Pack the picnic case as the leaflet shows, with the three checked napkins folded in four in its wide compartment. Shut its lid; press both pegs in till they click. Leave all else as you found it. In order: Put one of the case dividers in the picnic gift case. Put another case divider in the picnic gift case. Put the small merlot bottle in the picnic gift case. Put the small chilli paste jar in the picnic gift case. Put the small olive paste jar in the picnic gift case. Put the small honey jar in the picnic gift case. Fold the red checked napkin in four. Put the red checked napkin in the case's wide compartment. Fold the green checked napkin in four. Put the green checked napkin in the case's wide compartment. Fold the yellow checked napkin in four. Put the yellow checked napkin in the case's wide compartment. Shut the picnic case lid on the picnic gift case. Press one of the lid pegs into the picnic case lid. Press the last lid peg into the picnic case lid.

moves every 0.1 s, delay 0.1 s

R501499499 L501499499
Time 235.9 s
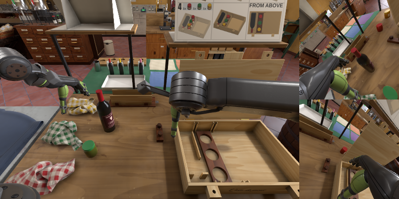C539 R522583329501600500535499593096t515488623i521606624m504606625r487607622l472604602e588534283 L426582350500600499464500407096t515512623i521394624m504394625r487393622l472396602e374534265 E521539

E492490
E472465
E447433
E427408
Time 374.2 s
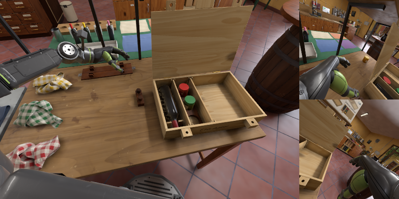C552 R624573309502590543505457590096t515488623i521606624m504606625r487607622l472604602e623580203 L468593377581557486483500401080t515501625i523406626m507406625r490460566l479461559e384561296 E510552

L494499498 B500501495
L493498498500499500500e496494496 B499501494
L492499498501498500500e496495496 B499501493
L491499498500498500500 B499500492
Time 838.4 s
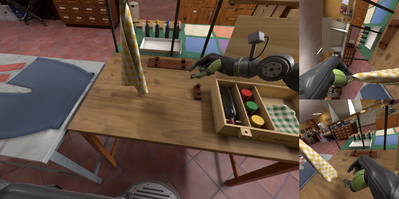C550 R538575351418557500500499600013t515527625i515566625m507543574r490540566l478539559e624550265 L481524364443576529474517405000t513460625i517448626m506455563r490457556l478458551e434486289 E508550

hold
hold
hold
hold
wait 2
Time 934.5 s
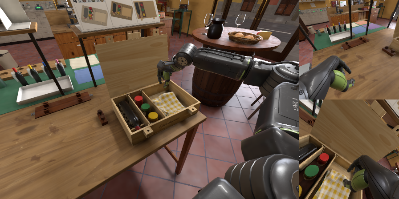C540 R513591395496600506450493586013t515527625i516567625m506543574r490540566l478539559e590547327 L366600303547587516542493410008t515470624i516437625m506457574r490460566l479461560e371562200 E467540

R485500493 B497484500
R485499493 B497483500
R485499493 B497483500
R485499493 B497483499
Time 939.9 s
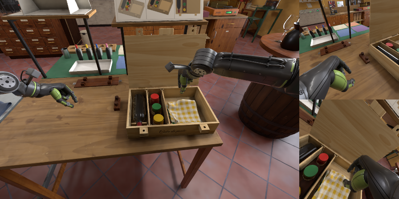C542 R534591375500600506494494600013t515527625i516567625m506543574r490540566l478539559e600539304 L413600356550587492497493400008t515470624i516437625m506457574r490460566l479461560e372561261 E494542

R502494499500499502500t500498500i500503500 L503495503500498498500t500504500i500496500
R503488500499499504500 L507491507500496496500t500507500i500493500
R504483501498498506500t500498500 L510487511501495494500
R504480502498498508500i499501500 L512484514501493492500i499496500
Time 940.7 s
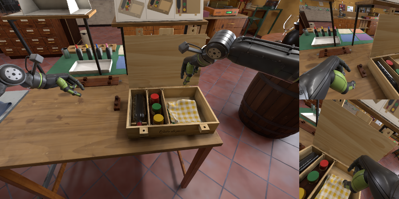C542 R536578377482598501489497599017t515525624i515569625m506543574r490540566l478539559e604538300 L422590367566575503512493401018t515476624i515430625m506457574r490460566l479461560e374561266 E494542

R504474505497497510500 L517482520501490489500
R503475505497497510500 L517483520501490489500
R503475506498497510500e498497501 L517483520501491490500
R502475507498497510500e497496501 L517484520501492490500
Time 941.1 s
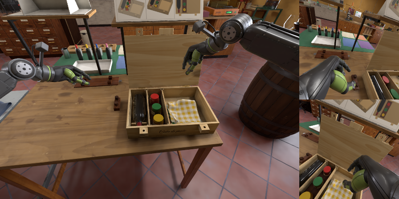C542 R537567380467594496484499599017t515525624i515569625m506543574r490540566l478539559e605538299 L429582377576563513524491403018t515476624i515430625m506457574r490460566l479461560e378561272 E494542

R502474507499498510500 L518484521501493492500
R501475506500500511500 L518484521501494493500
R501475507501501511500 L519484521501495493500
R501476508502502511500 L519486521501496494500e517496519
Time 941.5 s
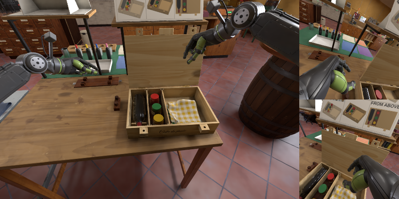C543 R537556383453588494482498598017t515525624i515569625m506543574r490540566l478539559e604537300 L437575387582553522532488406018t515476624i515430625m506457574r490460566l479461560e383560279 E494542

R500476509502502510500 L519486521502496494500e517494518
R500477509502502510500 L518486521502495494500
R499476510502502510500 L518486521501495494500
R499478511502502510500 L519487521501495494500
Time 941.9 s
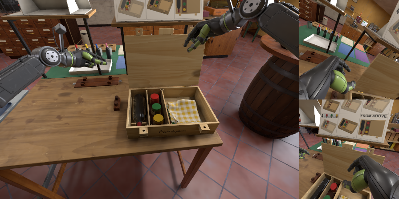C543 R536545387439580498486492599017t515525624i515569625m506543574r490540566l478539559e603537301 L445569397585545528537487408018t515476624i515430625m506457574r490460566l479461560e390558287 E494542

R498478512502502510500 L520487522501495493500
R498478512502502510500 L519488521501496494500
R497481510502502509500 L517489518501496495500
R497484508502501508500 L514491515501496495500
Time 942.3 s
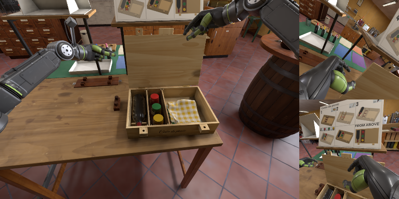C543 R535535393428570501490488599017t515525624i515569625m506543574r490540566l478539559e599537303 L454564407587537534541484410018t515476624i515430625m506457574r490460566l479461560e400557295 E494542

R498488506501501506500 L510493511501497496500
R498490504501501504500 L507495507
L503497503501499499500
R499497499 L501498500
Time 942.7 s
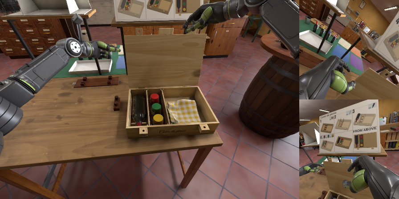C543 R534531396423564503492486599017t515525624i515569625m506543574r490540566l478539559e597537305 L458562412587533537544483412018t515476624i515430625m506457574r490460566l479461560e407556299 E494542

hold
hold
R499499499
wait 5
L498499497
hold
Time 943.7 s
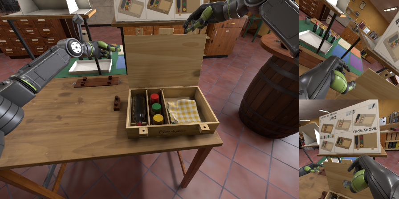C543 R534531396423564503492486599017t515525624i515569625m506543574r490540566l478539559e596537305 L458562412587532537544483412018t515476624i515430625m506457574r490460566l479461560e407556299 E494542

hold
hold
L502499499
L505499499
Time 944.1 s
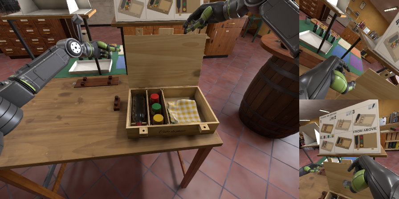C543 R534531396423564503492486599017t515525624i515569625m506543574r490540566l478539559e596537305 L458562412587532537544483412018t515476624i515430625m506457574r490460566l479461560e407556299 E494542

L509499500
L511500500
L512501500
L513501500
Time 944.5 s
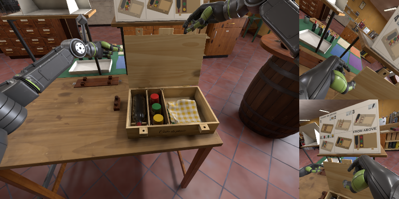C543 R534531396423564503492486599017t515525624i515569625m506543574r490540566l478539559e596537305 L462562413587532537544483412018t515476624i515430625m506457574r490460566l479461560e409556300 E494542

L512500501
L512500501
L512500500
L511500500e509497504
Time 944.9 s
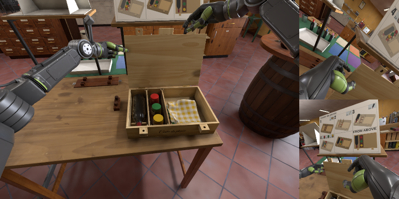C543 R534531396423564503492486599017t515525624i515569625m506543574r490540566l478539559e596537305 L468563414587532537544483412018t515476624i515430625m506457574r490460566l479461560e412556301 E494542

L509500500e508496503
L506499499
R499499498
hold
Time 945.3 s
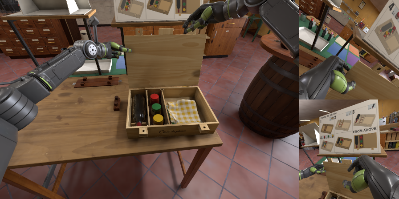C543 R534531396423564503492486599017t515525624i515569625m506543574r490540566l478539559e596537305 L471563414587532537544483412018t515476624i515430625m506457574r490460566l479461560e414555302 E494542

L499499498
hold
Lt500494500i500505500
hold
L499499497i500505500
Lt500496500i500505500
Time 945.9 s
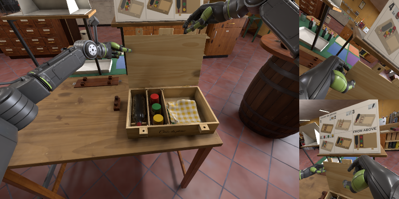C543 R534531396423564503492486599017t515525624i515569625m506543574r490540566l478539559e597538305 L471563415587532537544483412013t515472624i515433626m506457574r490460566l479461560e415555303 E494542

L499498496501500500500t500498499i500503499
L500498495t501493498i501508498m500500499r500500498l500500499
L499498495501500500500t500499499i500503499m501500500r499500500l500501500
L500497494502500500500t500494499i501507499m500500498r500500499l500500499
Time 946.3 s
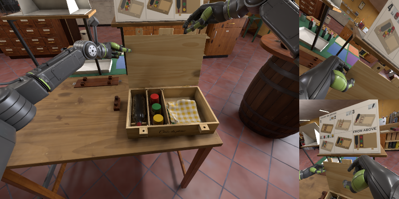C543 R534531396423564503492486599017t515525624i515569625m506543574r490540566l478539559e596538305 L471563414587532538544484412006t515468623i516438625m506457574r490460566l479461559e413555302 E494542

L500497493502500500500t501491498i502511497m500500497r500500497l501500497
L500497492503500500500t501489497i502513496
L499497492503500500500t501491497i502510496m500500497r500500497
L499497492502500500500t499506502i498494502m500500502r500500502l500500502
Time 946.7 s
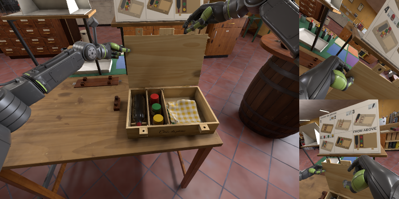C543 R534531396423564503492486599017t515525624i515569625m506543574r490540566l478539559e597538305 L471563412587531539544487411000t516462622i517444624m506457571r490460563l479461557e410555301 E494542

L499497492502500500500t499508503i498493502r500500502l500500502
L500497492503500500500t499508503i498493502
L500499492t500503501m500500502r500500502l500500502
L500499493502500500500t500499500i500500499
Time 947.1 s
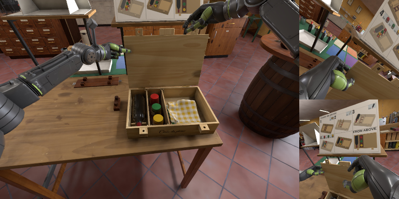C543 R534531396423564503492486599017t515525624i515569625m506543574r490540566l478539559e597538305 L471562409587530540544490411007t515469625i515437626m506457573r490460564l479461558e407555299 E494542

L500499493502500500500t500498499i500502499
L500498493502500500500i500503499
L500498493502500500500
hold
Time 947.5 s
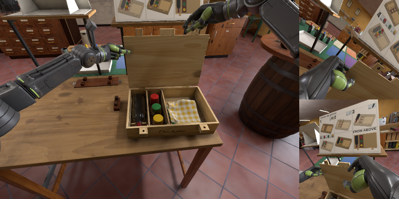C543 R534531396423564503492486599017t515525624i515569625m506543574r490540566l478539559e597538305 L472562407587529540544493411006t515468625i515437626m506457574r490460566l479461560e405556298 E494542

Li500502500
Li500502500
hold
Li500502500
Li500502499
hold
Li500502499
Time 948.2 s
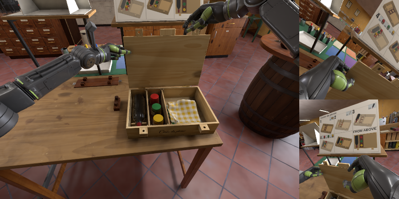C543 R534531396423564503492486599017t515525624i515569625m506543574r490540566l478539559e597538305 L472562406587528541544493410005t515468624i515438626m506457574r490460566l479461560e404556297 E494542

hold
L499498496501500500500i500501500
L499498494502500500500
L500499492503500500500
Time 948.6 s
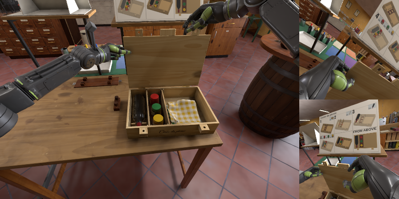C543 R534531396423564503492486599017t515525624i515569625m506543574r490540566l478539559e597538305 L472562406587528541544494410005t515468624i515439625m506457574r490460566l479461560e404557297 E494542

L500499490503500500500
L500499489503500501500
L500499488504500501500e493505495
L500499488504500500500
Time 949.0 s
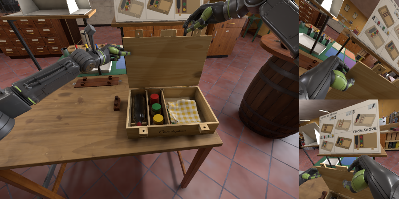C543 R534531396423564503492486599017t515525624i515569625m506543574r490540566l478539559e597538305 L472562402587527542544499410005t515468624i515439625m506457574r490460566l479461560e401559296 E494542

L500499488504500500500i499500500
L500500489504500500500i499500500
L500500489504500500500i500499500
L500500490504500500500
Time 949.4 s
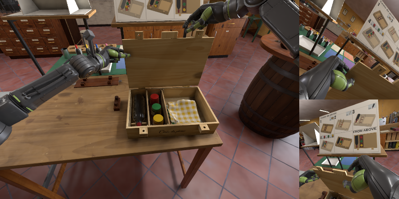C543 R534531396423564503492486599017t515525624i515569625m506543574r490540566l478539559e597538305 L472562398586525544544504410005t515468624i515439625m506457574r490460566l479461560e398564293 E494542

L500500491503500500500
L500499493502500500500
L500499495502500500500
hold
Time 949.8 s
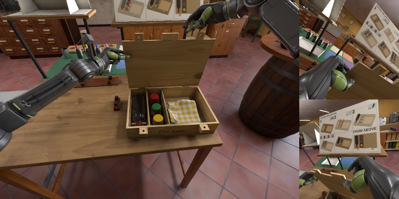C543 R534531396423564503492486599017t515525624i515569625m506543574r490540566l478539559e597538305 L473562395586523545544508411005t515468624i516439625m506457574r490460566l479461560e397568291 E494542

L499499498
hold
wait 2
R497500499
R495502499
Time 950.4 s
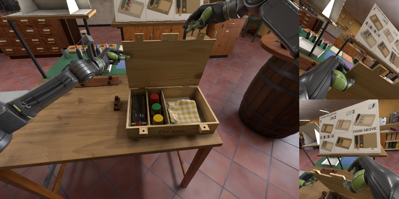C543 R534531396423564503492486599017t515525624i515569625m506543574r490540566l478539559e597538305 L473562394586523545544509411005t515468624i516439625m506457574r490460566l479461560e397569291 E494542

R492504500499500500500
R490505500
R489506500499500500500
R490507500
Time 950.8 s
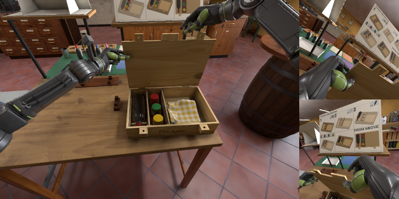C543 R531533397423564502492487599017t515525624i515569625m506543574r490540566l478539559e595538306 L472562394586523545544509411005t515468624i516439625m506457574r490460566l479461560e397569291 E494542

R490506500e495499504
R489506500499500500500
R489505500
R490506501
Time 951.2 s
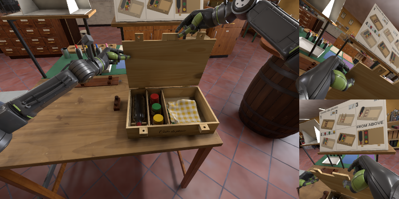C543 R527536397423564501492488599017t515525624i515569625m506543574r490540566l478539559e594538307 L473562394586523545544509411005t515468624i516439625m506457574r490460566l479461560e397569291 E494542

R492505500
R495502499499500500500
hold
hold
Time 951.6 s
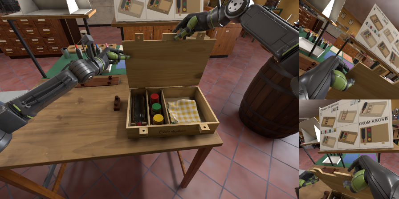C543 R524538398423564501492489599017t515525624i515569625m506543574r490540566l478539559e593539308 L473562394586523545544509411005t515468624i516439625m506457574r490460566l479461560e397569291 E494542

R499499498
hold
Rt500506500i500495500
R500499499
Ri500495500
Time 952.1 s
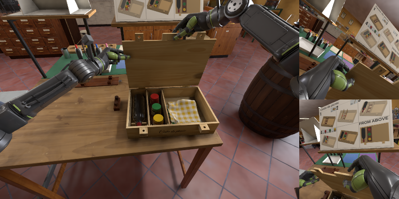C543 R523538398423564501492489599013t515527625i515567625m506543574r490540566l478539559e593539308 L472562394586523545544509411005t515468624i516439625m506457574r490460566l479461560e397569291 E494542

Rt500504500i500495500
Rt500505499i500495499
Rt500501500i500497500
Rt500506498i501493498m500500499r500500499
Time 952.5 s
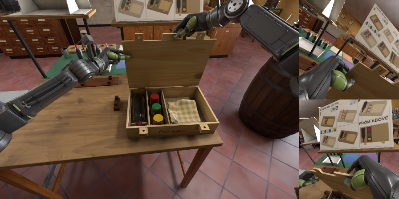C543 R524539398423564501492489599004t515533624i515561625m506543574r490540566l478539559e593539308 L472562394586523545544509411005t515468624i516439625m506457574r490460566l479461560e397569291 E494542

Rt501512496i502489496m500500497r500500497l501500498
Rt500499500i500502500m500500501r500500501l501500501
Rt500495501i499506502m500500501r500500501
Rt500494502i499507503
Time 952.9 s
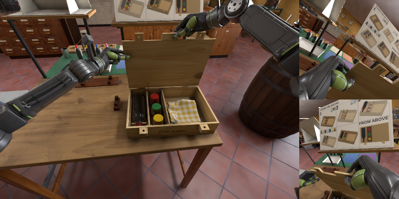C543 R523539398423564501492489599000t515536623i516558624m506543573r490540565l479539559e593539308 L472562394586523545544509411006t515468624i516438625m506457574r490460566l479461560e397569291 E494542

Rt500501500i500501500l500499500
Rt500500501i499500500
Ri500499500
Rt500499500
Rl500501500
hold
L498499498t500508500i499492500
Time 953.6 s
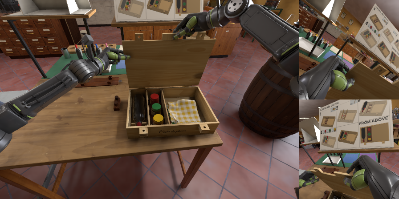C543 R524539398423564501492489599005t515533624i516561626m506543574r490540566l479539559e593539308 L473562394586523545544509411006t515468624i516438625m506457574r490460566l479461560e397569291 E494542

L495499498
L491498497
L488497496i500498500
L486497495
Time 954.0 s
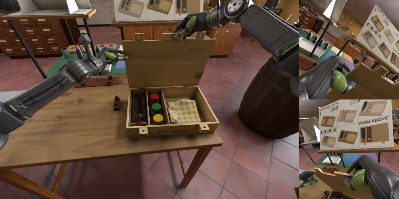C543 R524539398423564501492489599005t515532624i516561626m506543574r490540566l479539560e593539308 L470562394586523545544509411017t515475624i515431625m506457574r490460566l479461560e395568290 E494542

L484498495
L485498496
L484498496e490490493
L487497496
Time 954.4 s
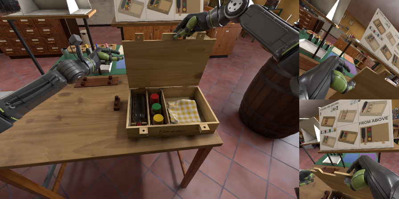C543 R524538398423564501492489599005t515532624i516561626m506543574r490540566l479539560e593539308 L463561393586523545544509411017t515476624i515431625m506457574r490460566l479461560e391567287 E494542

L491498497
L495499498
hold
hold
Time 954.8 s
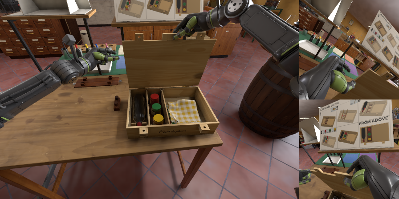C543 R524539398423564501492489599005t515532624i516561626m506543574r490540566l479539560e593539308 L460561392586522545544509411017t515476624i515431625m506457574r490460566l479461560e389564285 E494542

hold
hold
hold
L501499499
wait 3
R500499495501500500500 L498499498500501501500
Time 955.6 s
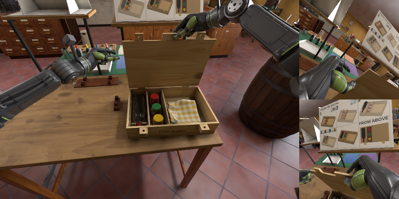C543 R524539398423564501492489599005t515532624i516561626m506543574r490540566l479539560e593539308 L460561392586523545544509411017t515476624i515431625m506457574r490460566l479461560e389564285 E494542

R500499491503500500500 L496500497499502503500
R501499487504499500500 L493501495499503505500
R501500484505498500500 L490502494499504506500
R501501482506498500500 L489503495499504506500
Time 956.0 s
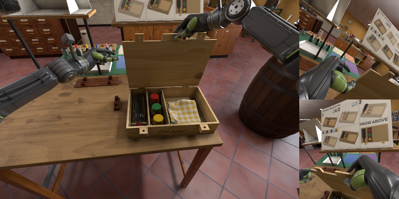C543 R524539395423564502491486599005t515532624i516561626m506543574r490540566l479539560e596540306 L458562391587527542541509409017t515476624i515431625m506457574r490460566l479461560e387559284 E494542

R501502482506498500500 L489502495499504506500
R501503483505499500500 L491503495499504506500e499468496
R501503483504499500500 L492502496499503506500e501476498
R501503483504498500500 L494503496499503506500e500494499
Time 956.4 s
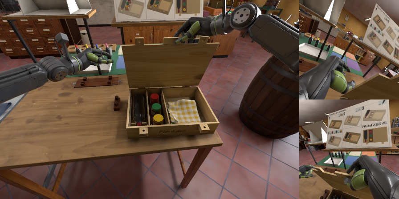C543 R524540388423563506489477597005t515532624i516561626m506543574r490540566l479539560e604543301 L453564390586535537535511407017t515476624i515431625m506457574r490460566l479461560e385546282 E494542

R500503482505498500500e512502489 L494504496499504506500
R500504481506498499500 L493505496498504506500
R500504480507498499500 L493505495498504506500
R501506480506498499500 L495505495499504507500
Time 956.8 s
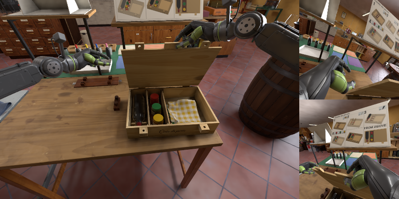C543 R525542381423563509487470595005t515532624i516561626m506543574r490540566l479539560e609544296 L450566389584543532529512405017t515476624i515431625m506457574r490460566l479461560e384548281 E494542

R501507480506497500500 L495506496499504507500
R501508480506497500500 L496505496499504506500
R501509480506498499500 L496507496499504506500
R500509480506498499500 L496506496499504506500
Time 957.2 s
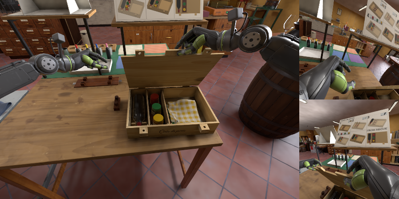C542 R525545373423563513483461591005t515532624i516561626m506543574r490540566l479539560e615547290 L448569387581552526522513403017t515476624i515431625m506457574r490460566l479461560e384551281 E494542

R500509481506498499500 L496506496499504506500
R501510481506498499500 L496506496499504506500
R501510482506498499500 L496506497499504506500
R500511482506498499500 L496507497499504507500
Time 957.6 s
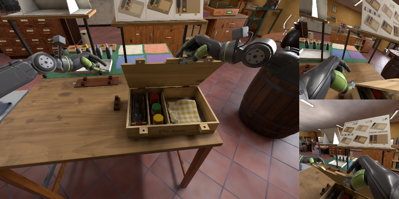C542 R526550365424563517481453586006t515532624i516561626m506543574r490540566l479539560e620550284 L446573386578560520515513402017t515476624i515431625m506457574r490460566l479461560e384552281 E494542

R500511482506498499500 L497507496499504507500
R500512483506498499500 L496507496499504506500
R500512483507498499500t500502500 L496507496498504506500
R500512484507498499500 L497507497498503506500
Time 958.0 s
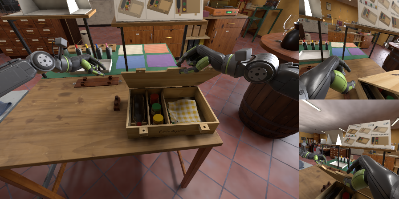C542 R526556358424562521478446581006t515531624i516561626m506543574r490540566l479539560e623552278 L444577384572567514508513401017t515476624i515431625m506457574r490460566l479461560e384553282 E494542

R500513485506498499500 L497507497499503507500
R500514485506499499500 L496508497499504507500
R500515485506499499500 L497508496499504506500
R500515485506498498500 L497508496499504506500
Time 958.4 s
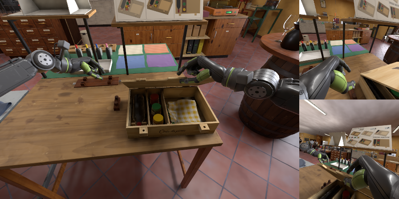C542 R527562352425561525475438575005t515532625i516561626m506543574r490540566l479539560e626554272 L442581383566575509501511401017t515476624i515431625m506457574r490460566l479461560e385553283 E494542

R499515485506498498500 L497508497499504507500
R499515486506499498500t499502499 L497508497499504506500
R499515487506499499500 L497507496499504506500
R499515488506499499500 L497508496499504506500
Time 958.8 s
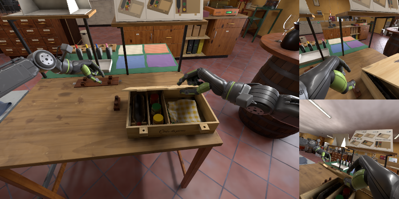C542 R527569347426560529472432568005t515532625i516561626m506543574r490540566l479539560e628558268 L441585382559581504494509401017t515476624i515431625m506457574r490460566l479461560e386553284 E494542

R499515489506499498500 L497508497499503506500
R499514490506499498500 L498508497499503506500
R499515490505499499500t501502500 L498508497499504506500
R500516490505499499500 L497509496499504507500
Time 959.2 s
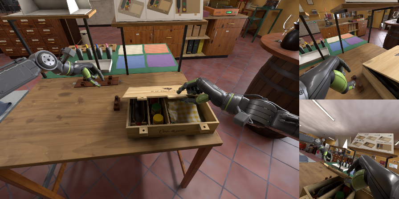C542 R527576343427559534470427561005t514532624i516561626m506543574r490540566l479539560e628566264 L439589381552586499488506401017t515476624i515431625m506457574r490460566l479461560e387553285 E494542

R500515491506499499500 L497509496499504507500
R500515491506499498500 L497509496499504506500
R500515492505499498500 L497509497498504506500
R499512493504499499500 L498508497499503505500
